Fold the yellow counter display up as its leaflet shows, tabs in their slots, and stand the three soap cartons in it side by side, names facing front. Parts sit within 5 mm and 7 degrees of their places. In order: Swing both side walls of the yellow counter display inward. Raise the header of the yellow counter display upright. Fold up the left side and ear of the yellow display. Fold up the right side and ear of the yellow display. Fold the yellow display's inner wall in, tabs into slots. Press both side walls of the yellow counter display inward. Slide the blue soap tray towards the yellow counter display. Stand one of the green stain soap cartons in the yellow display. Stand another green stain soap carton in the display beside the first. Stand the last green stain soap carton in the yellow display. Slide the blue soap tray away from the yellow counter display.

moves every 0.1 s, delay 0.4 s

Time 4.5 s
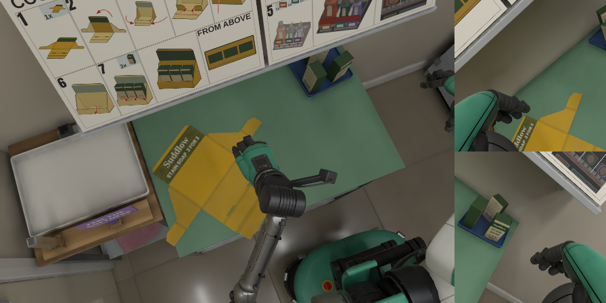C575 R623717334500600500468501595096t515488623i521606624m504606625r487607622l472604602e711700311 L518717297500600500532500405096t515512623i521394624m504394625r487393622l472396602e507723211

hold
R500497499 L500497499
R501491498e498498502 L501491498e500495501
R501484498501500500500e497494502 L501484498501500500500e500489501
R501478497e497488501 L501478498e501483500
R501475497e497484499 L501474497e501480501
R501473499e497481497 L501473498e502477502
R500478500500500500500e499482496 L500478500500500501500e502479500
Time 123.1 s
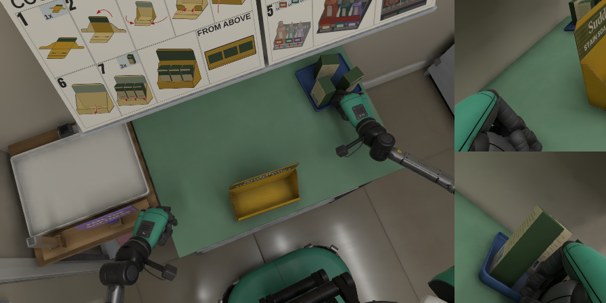C575 R583780359483587547469450581000t514542623i518554625m506554625r490540560l479540554e662726265 L464754269528596509484514402000t521456580i518453624m506456574r490460566l477461560e445694160

R510501474500499500500
R508501478
R507501482500500500500t503528485i497484492r500502499
R505501487
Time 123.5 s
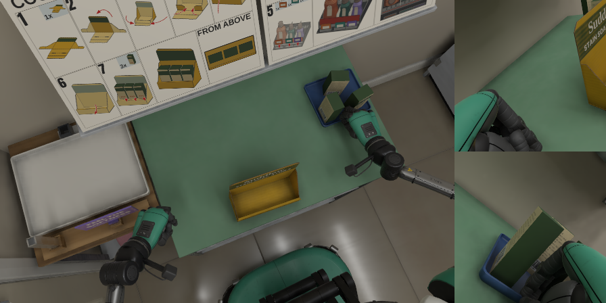C575 R588780346482587547470450581000t514542623i518554625m506554625r490541557l479541552e671720260 L464754269528596509484514402000t521456580i518453624m506456574r490460566l477461560e446694160

R503501492i495486493
R502502496t503530485i492488495
Rt504525487m499487493
Rt504523488i494489495
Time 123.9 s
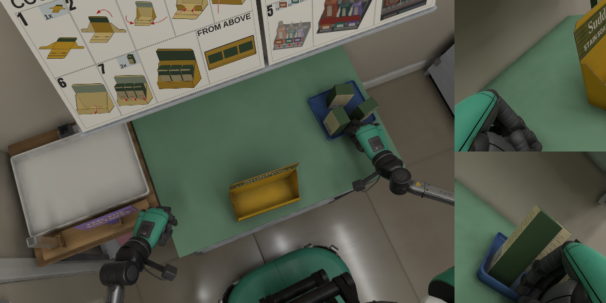C575 R591780336482586547469450581000t516542623i526553625m507554625r490542556l478542551e676715257 L464754269528596509484514402000t521456580i518453624m506456574r490460566l477461560e446694160

Rt504523487i496487493m499485491
R503504501m501485491
R503501501t504510495i500497498m501493495r500499502l500499501 L501499501
R501497500t501484502i500514501m501514500r500499504l501497503
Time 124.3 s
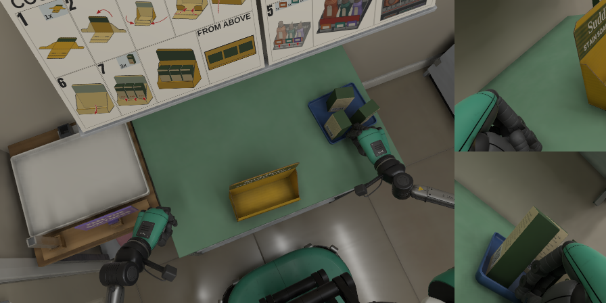C575 R592779334482586547469449580000t515548621i524550624m506552624r490543556l478542551e677713256 L464754269528596509484514402000t521456580i518453624m506456574r490460566l477461560e445694160

R501487499t500467504i499528502m501525501r500497507l501498507
R502476496500501500500t500465504m501522501r500498508
R503473494498501499500t500475502i499520501m500518501
R503472494494501498500m500508500r500500502l500500502
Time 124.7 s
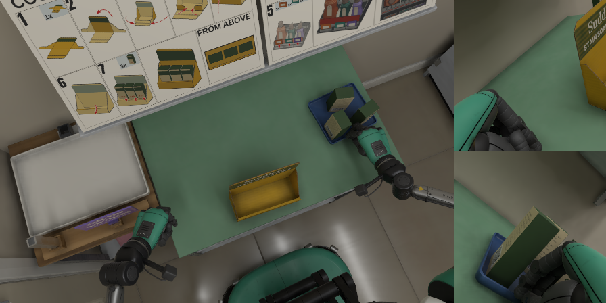C575 R592779334482586547469449581000t515549621i525550624m506553625r490543556l478542551e677713256 L464754269528596509484514402000t521456580i518453624m506456574r490460566l477461560e445694160

R504464494489501496500t500496500r500500501
R504453493485500495500
R504448492483500494500l500500501
R502450496483501495500
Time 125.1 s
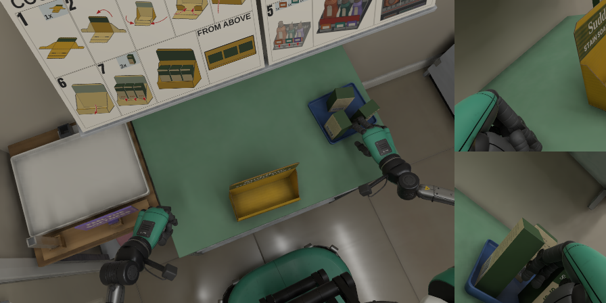C575 R593772332483587546470451582046t515516625i524577626m506577625r490540565l479539558e679706257 L464754269528596509484514402000t521456580i518453624m506456574r490460566l477461560e446694160

R494466517484504502500
R486485542485508510500
R482498556486510515500e470580524
R480501557488510516500
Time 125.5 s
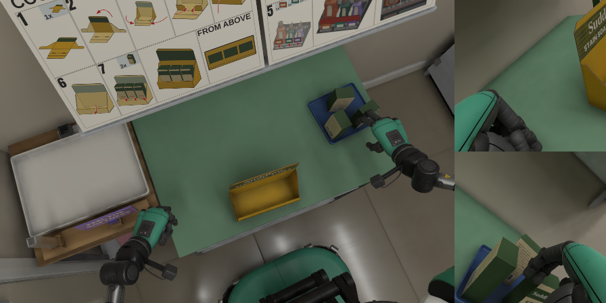C575 R595755329489595529468469589054t515512625i524581626m506581625r490540566l479539559e681687259 L464754269528596509484514402000t521456580i518453624m506456574r490460566l477461560e445694160

R480506555491510515500
R481512549493509512500
R488511531496505507500
hold
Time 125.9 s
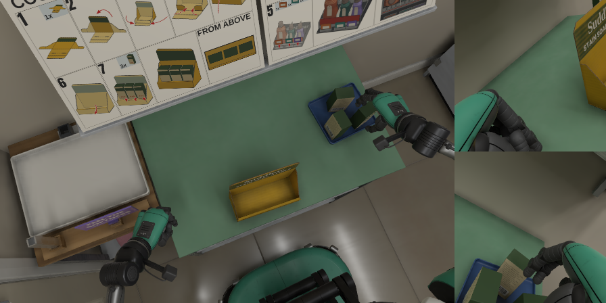C575 R590746341481598509478487597054t515512625i524581626m506581625r490540566l478539560e675705264 L464754269528596509484514402000t521456580i518453624m506456574r490460566l477461560e445694160

R501501502
hold
R501502500501501500500
R501513499
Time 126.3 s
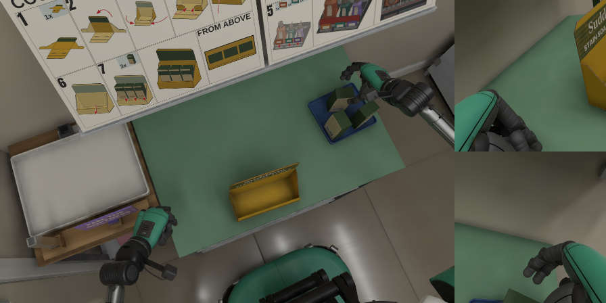C575 R582750360466594500489496599054t515512625i524581626m506581625r490540566l478539560e659719274 L464754269528596509484514402000t521456580i518453624m506456574r490460566l477461560e446694160

R501524497
R501529497
R501524499
R500514500
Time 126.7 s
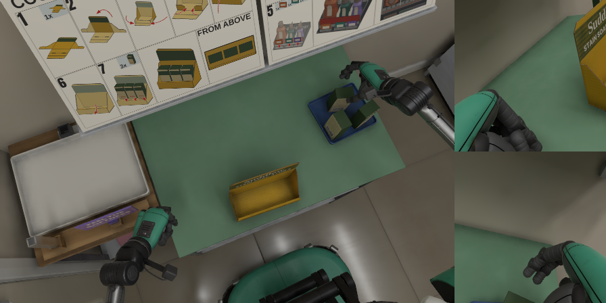C575 R582750360466594501490495599054t515512625i524581626m506581625r490540566l478539560e659720273 L464754269528596509484514402000t521456580i518453624m506456574r490460566l477461560e445694160

R500506500
hold
hold
Rt500503500i500497500m500497500
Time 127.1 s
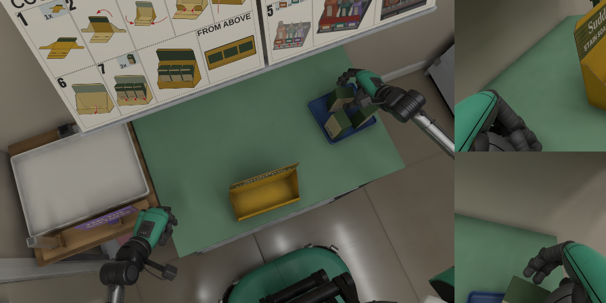C575 R583760360466594502491495599054t515512625i524581626m506581625r490540566l478539560e659722271 L464754269528596509484514402000t521456580i518453624m506456574r490460566l477461560e445694160

Rt500505500i500495500m500495500
Rm500495500
Rt500505500i500494500m500495500
Rt500504500i500494500m500495500
Rt500504500i500494500m500495500
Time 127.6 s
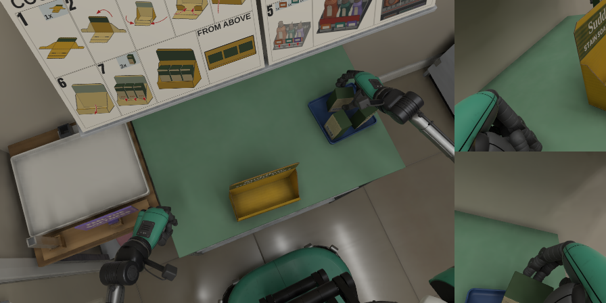C575 R583762360466594502491495599053t515513625i524581626m506581626r490540566l478539560e659723271 L464754269528596509484514402000t521456580i518453624m506456574r490460566l477461560e445694160

Rt500504500i500493500m500495500
Rt500504500i500493500m500495500
Rt500505500i500493500m500495500
Rt500501500i500498500m500495500
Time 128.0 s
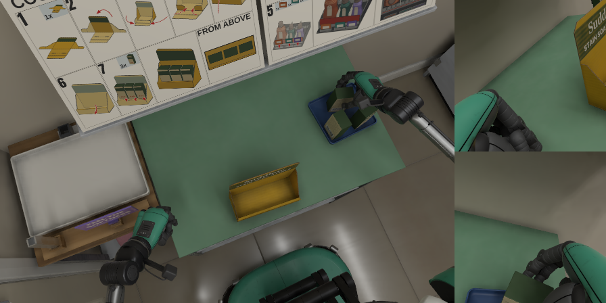C575 R583762360466594502491495599041t515518625i524574626m506574625r490540566l478539560e659723271 L464754269528596509484514402000t521456580i518453624m506456574r490460566l477461560e445694160

Rt500502499i499496499m500499499
Rt500508498i499494498m500497498r500500499l501500499
Rt501515497i499492498m500496498r500500497l501500497
Rt501518496i499491497m500494498
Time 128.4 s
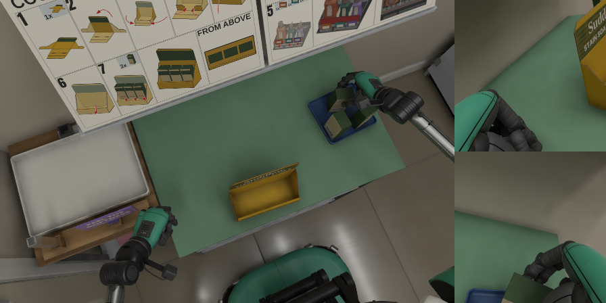C575 R583761360466594502491495599032t515521625i524568626m506568626r490540566l478539560e659723271 L464754269528596509484514402000t521456580i518453624m506456574r490460566l477461560e445694160

Rr500500497l501500497
Rr500500497l501500497
Rt502515497m499494498
Rr500500497l500500498
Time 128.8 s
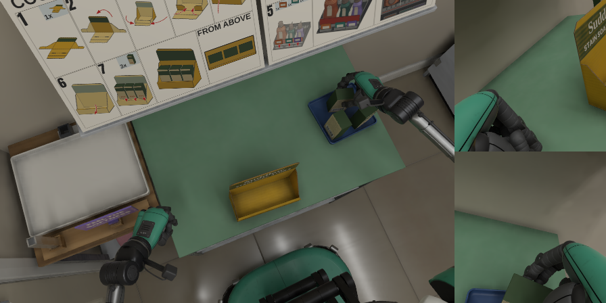C575 R582762360466594502491495599030t515522624i524566626m507567625r490540565l479539559e659723271 L464754269528596509484514402000t521456580i518453624m506456574r490460566l477461560e445694160

Rr500501497l500500498
R500495500
R500472500t502516497r500501498l500501498
R500446500
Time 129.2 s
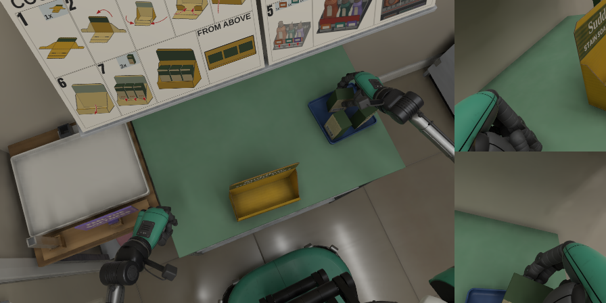C575 R582762360466594502491495599029t515522624i524566626m506567625r490540561l479539555e659723271 L464754269528596509484514402000t521456580i518453624m506456574r490460566l477461560e445694160

R500431499
R499433496500496500500r499501499l500501499
R495449488500484500500
R490468478499472500500
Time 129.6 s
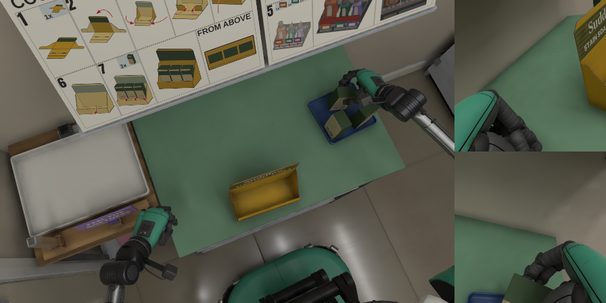C575 R583755360466594502491495599029t515522624i524566625m506567625r490541558l479540553e659722272 L464754270528596509484514402000t521456580i518453624m506456574r490460566l477461560e445694160

R486486469499465500500r500501499l500501499
R484495463500463500500e504496499
R483500460500463500500
R482500460499463500500
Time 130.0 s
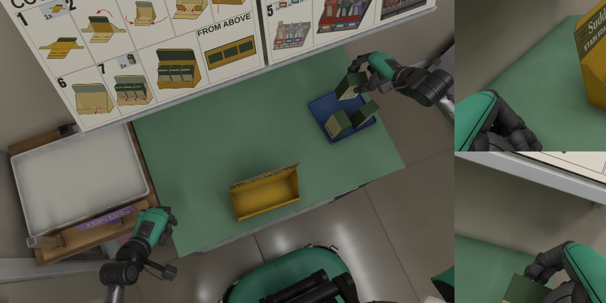C575 R581731356466594497477495597029t515522625i524566625m506567625r490542557l478541552e660715276 L464754269528596509484514402000t521456580i518453624m506456574r490460566l477461560e445694160

R482500460499463500500
R481500460499463500500
R481501460499463500500
R481500460499463500500
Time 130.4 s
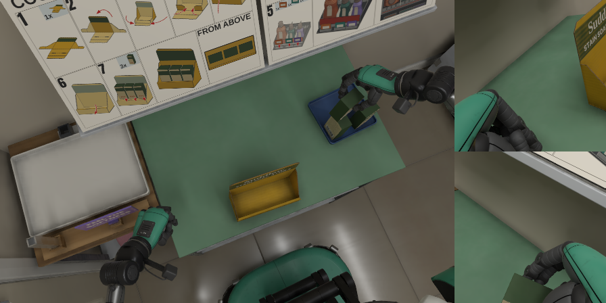C575 R575729341472594481432495573029t515522625i524566625m506567625r490542556l478542551e661713276 L464754269528596509484514402000t521456580i518453624m506456574r490460566l477461560e445694160

R481501459499464500500
R480500458499464500500
R480500458499463499500
R480500459500463499500
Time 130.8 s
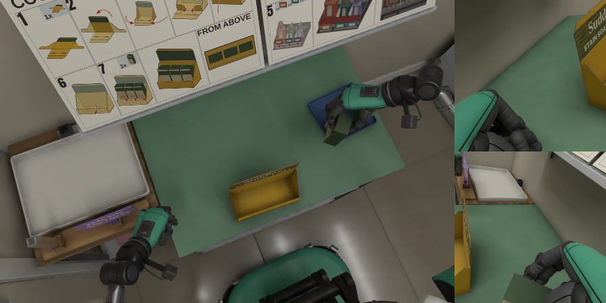C575 R568729324486594469405496530029t515522625i524566625m506567625r490542556l478542551e655716279 L464754269528596509484514402000t521456580i518453624m506456574r490460566l477461560e445694160

R476501461500463500500e462501513
R471501464499463500500e460491515
R464500471499464499500e454479518
R459500478500464499500e448471518
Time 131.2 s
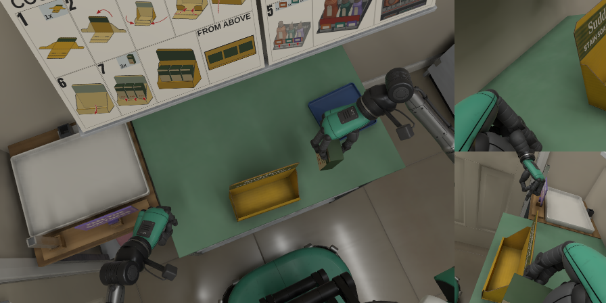C575 R561729307504594466402496479029t515522625i524566625m506567625r490542556l478542551e644718283 L464754269528596509484514402000t521456580i518453624m506456574r490460566l477461560e445694160

R457501481500464500500e442468514
R457500482501464500500e439466508
R457499481503465501500e438464501
R458500480505465501500e438462493
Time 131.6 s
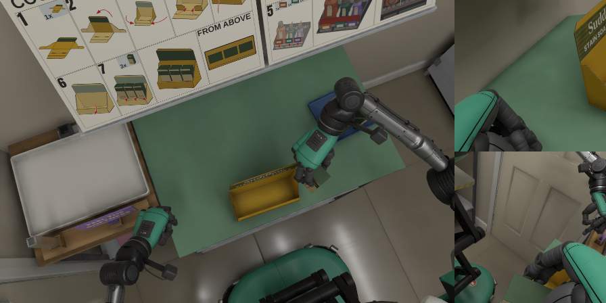C575 R550729294521594472426497433029t515522625i524566625m506567625r490542556l478542551e628715290 L464754269528596509484514402000t521456580i518453624m506456574r490460566l477461560e446694160

R459500480508464501500e438460485
R460501480511464501500e439461477
R460506480512464501500e442467469
R464509482512467500500e447479465
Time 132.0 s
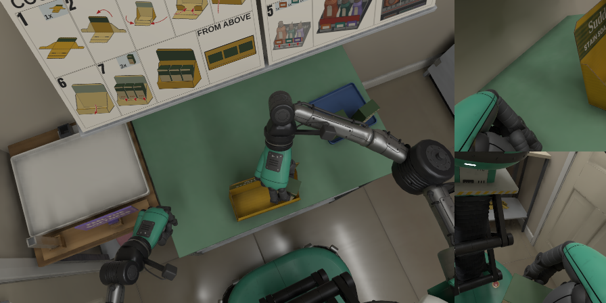C575 R532730287531594488469498405029t515522625i524566625m506567625r490542556l478542551e602701293 L464754270528596509484514402000t521456580i518453624m506456574r490460566l477461560e445694160

R478508488508479499500e468492475
R492503495503491500500
hold
hold
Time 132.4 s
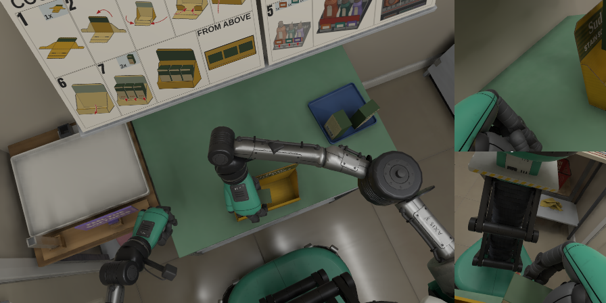C575 R516732280530594518520512403029t515522625i524566625m506567625r490542556l478542551e577686284 L464754269528596509484514402000t521456580i518453624m506456574r490460566l477461560e446694160

hold
hold
R501518499503501501500
R503537500506501502500
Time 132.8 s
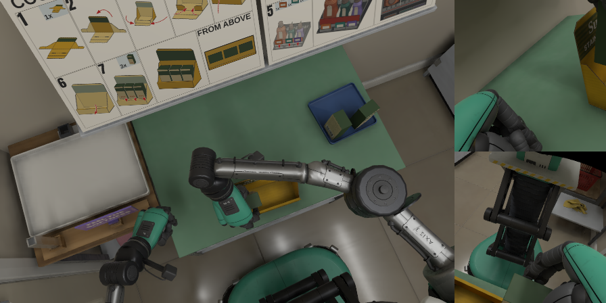C575 R512733279527593526532516407029t515522625i524566625m506567625r490542556l478542551e569684278 L464754269528596509484514402000t521456580i518453624m506456574r490460566l477461560e445694160

R503548501505500501500
R502546501e499519499
R500539499
R500530499
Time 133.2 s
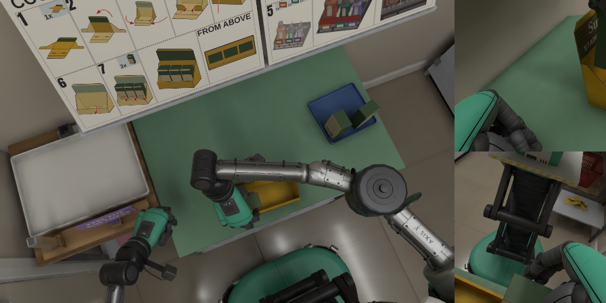C575 R512738278527592528532519407029t515522625i524566625m506567625r490542556l478542551e569685278 L464754269528596509484514402000t521456580i518453624m506456574r490460566l477461560e446694160

R500521499
R500514500e500513497
R500508500
R500504500
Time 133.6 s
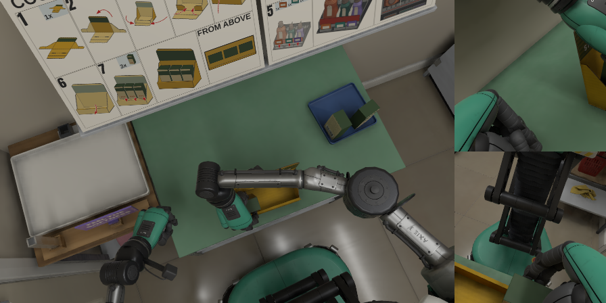C575 R513756279527591531532522408029t515522625i524566625m506567625r490542556l478542551e570693278 L464754269528596509484514402000t521456580i518453624m506456574r490460566l477461560e445694160

R500502500
hold
hold
R500501500t500512497i499493499m500496499r500501500
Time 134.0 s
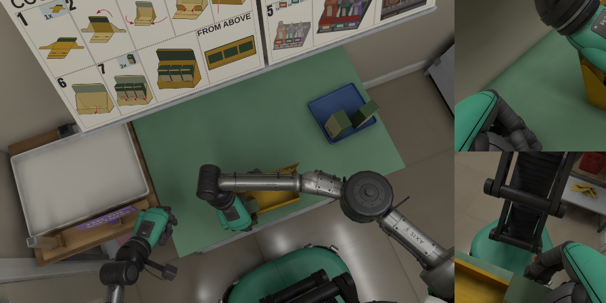C575 R513762279526591531532522408029t515522625i524566625m506567625r490542556l478542551e569698277 L464754269528596509484514402000t521456580i518453624m506456574r490460566l477461560e445694160

Rt500504500i500498500m500499500r500501500
Rt500499500i500501500m500501500r500499500
Rt500499500m500501500r500499500
Rt500499500i500502500m500502500
Rt500498500i500503500m500503500
Rt500495500i500507500m500506500r500500501l500499501
Ri500507499m500506500r500498503
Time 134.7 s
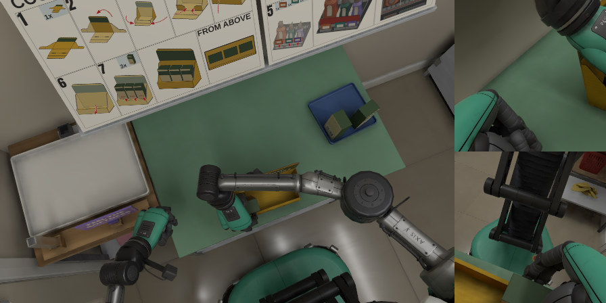C575 R513762279526591531532522408032t516520625i524567626m506567625r490542556l478542551e569698277 L464754269528596509484514402000t521456580i518453624m506456574r490460566l477461560e445694160

Rt500498499m500505500r500499506l501498505
Ri499502500r500499504l501499504
Rr500500503l501499506
Rr500500502
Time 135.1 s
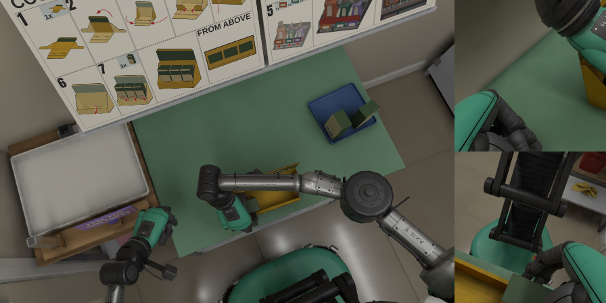C575 R513762279526591531532522408040t516517625i524572626m506572625r490542557l478541551e569698277 L464754269528596509484514402000t521456580i518453624m506456574r490460566l477461560e445694160

Rr500500502l500499504
Rr500500502l500500502
Rr500500502l500500501
R500495500500501500500t499497500i500504500m500504500r500500502
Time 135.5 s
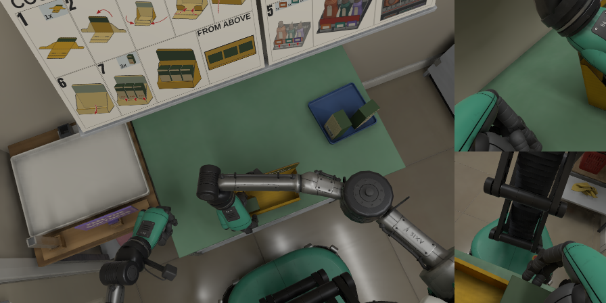C575 R513762279526591531532522408045t516516624i524576625m506576625r490540562l479540557e569698277 L464754269528596509484514402000t521456580i518453624m506456574r490460566l477461560e446694160

R501474499499503500500t499495500i500506500m500506500r500500502
R505453499498506501500
R523456499497513503500e537483529
R543473500495520505500t500500501e562493539
R558488508494525505500e579503538
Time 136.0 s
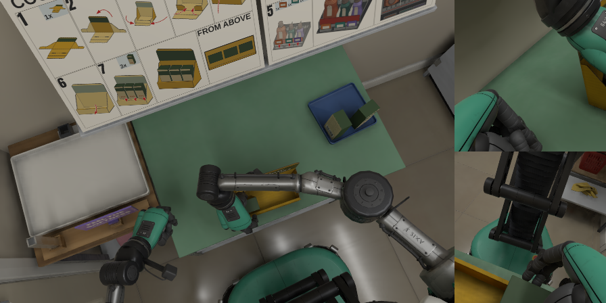C575 R513762279526591531532522408044t516516624i523575625m506576625r490540564l478539559e569698277 L464754269528596509484514402000t521456580i518453624m506456574r490460566l477461560e446694160

R563495518494526506500t500501500e586507528
R564499523494526506500e589507517
R564500523495525507500e589505506
R563501522496525507500e587504495
